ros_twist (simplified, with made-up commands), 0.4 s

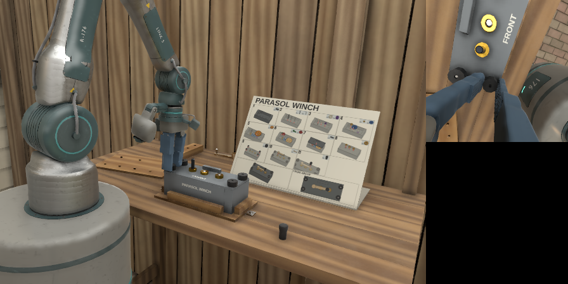R 344 7 97, -8 -2 -100, -97 -24 8, 26. Base. Camera -322 -802 465, 70 66 -27, 70 -72 4

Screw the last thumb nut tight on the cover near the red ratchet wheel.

twist: {linear: {x: 0.009, y: 0.026, z: 0.000}, angular: {x: 0.01, y: 0.01, z: -2.17}}
gripper: {position: 0.020}
cmd_vel: {linear: {x: 0.000, y: 0.000}, angular: {z: 0.000}}
